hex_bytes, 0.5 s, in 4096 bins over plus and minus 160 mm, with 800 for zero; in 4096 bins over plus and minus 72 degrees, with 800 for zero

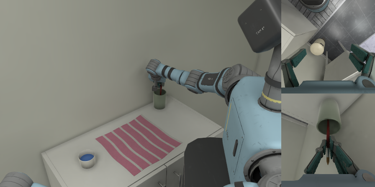R 98 727 1261, 20 75 63, -95 1 30, 9. L -263 675 345, 0 100 0, -13 0 -99, 120. Camera 871, -1 53 85, 100 2 0

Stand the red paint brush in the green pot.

8027FE8027FB80D805B48800800800800800800000
